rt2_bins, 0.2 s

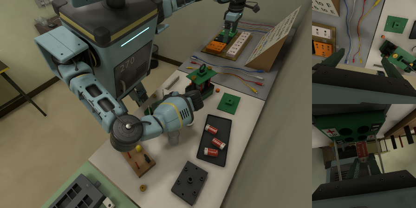R 254 -64 122, -84 -18 -51, 21 -98 0, 29. L 387 438 283, 0 0 -100, 0 -100 0, 110. Base. Camera 615 -447 731, -45 48 -75, 80 60 -10

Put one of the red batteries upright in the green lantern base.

0 120 122 119 126 139 129 253 128 128 128 128 128 128 0 128 128 128
